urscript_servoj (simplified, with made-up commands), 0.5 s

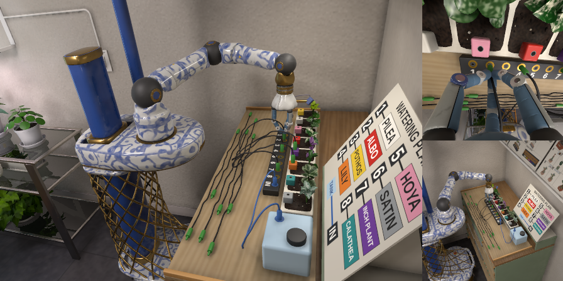R joints -65 79 -87 95 76 84 86, 529 141 85, -1 -8 -100, -42 -91 7, 1, tips 0 -12 145, 7 2 147, -7 3 148. Torso joints 582. Base. Camera 622 -910 661, -31 81 -50, 95 29 -11
servoj([-1.1386, 1.3869, -1.5160, 1.6551, 1.3188, 1.4733, 1.5008])
rq_move(253)
set_thumb([0.000, -0.012, 0.145])
set_index([0.007, 0.002, 0.147])
set_middle([-0.007, 0.003, 0.148])
set_torso([0.582])
set_base([0.000, 0.000, 0.0000])

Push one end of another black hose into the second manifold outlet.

servoj([-1.1315, 1.3857, -1.4877, 1.6901, 1.3817, 1.4457, 1.4616])
rq_move(255)
set_thumb([0.000, -0.009, 0.144])
set_index([-0.004, -0.002, 0.142])
set_middle([0.004, -0.002, 0.142])
